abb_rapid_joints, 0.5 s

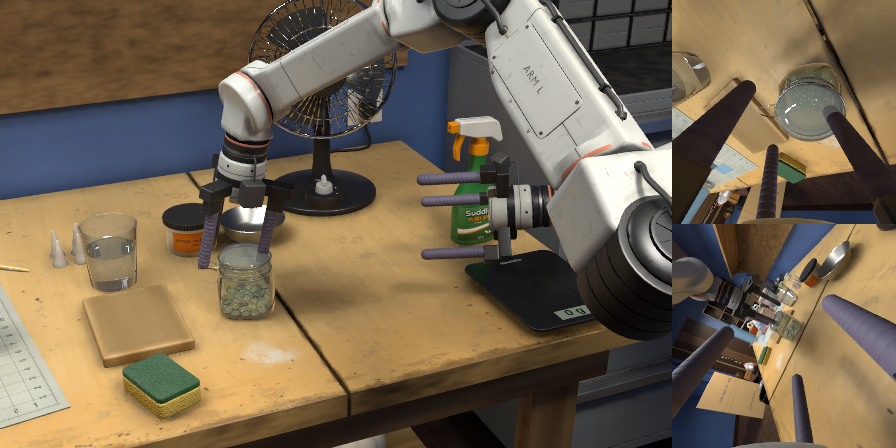R joints 87 28 69 103 134 -24 -26, 642 170 135, 47 88 -10, 86 -48 -18, 116. L joints 125 -4 -33 77 41 -56 -41, 706 471 98, 8 19 -98, -40 -89 -21, 91. Torso joints 632. Camera -535 812 746, 83 -35 -43, -39 -92 0
T_ROB_R: MoveAbsJ [87.3,28.4,69.4,103.4,134.4,-24.4,-26.5], vmax, fine, tool0;
T_ROB_R: g_MoveTo 116.0;
T_ROB_L: MoveAbsJ [124.7,-4.1,-32.7,76.6,41.0,-56.3,-40.7], vmax, fine, tool0;
T_ROB_L: g_MoveTo 90.6;
Set_torso [632.3];

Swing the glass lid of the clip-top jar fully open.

T_ROB_R: MoveAbsJ [87.3,28.5,69.4,103.6,134.5,-24.5,-26.5], vmax, fine, tool0;
T_ROB_L: MoveAbsJ [128.4,-7.0,-33.1,79.9,42.2,-58.1,-40.1], vmax, fine, tool0;
T_ROB_L: g_MoveTo 87.6;
